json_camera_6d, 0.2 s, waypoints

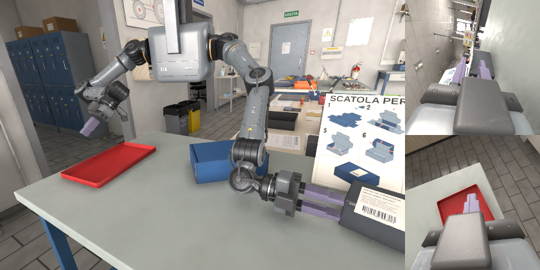R -446 -11 736, -47 82 -32, -77 -20 61, 0. L 288 155 420, 85 15 -51, 4 94 35, 30. Base. Camera 377, -4 -94 -35
{"right": {"position": [-0.446, -0.011, 0.736], "rotation": [-0.441, -0.534, -0.721, -0.766, -0.196, 0.613], "gripper": 0.000}, "left": {"position": [0.288, 0.155, 0.420], "rotation": [-0.532, 0.312, -0.787, 0.038, 0.937, 0.346], "gripper": 0.030}, "base": [0.000, 0.000, 0.000]}

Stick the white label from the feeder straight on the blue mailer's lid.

{"right": {"position": [-0.446, -0.010, 0.736], "rotation": [-0.441, -0.534, -0.721, -0.766, -0.196, 0.613], "gripper": 0.000}, "left": {"position": [0.303, 0.158, 0.411], "rotation": [-0.532, 0.312, -0.787, 0.038, 0.937, 0.346], "gripper": 0.030}, "base": [0.000, 0.000, 0.000]}
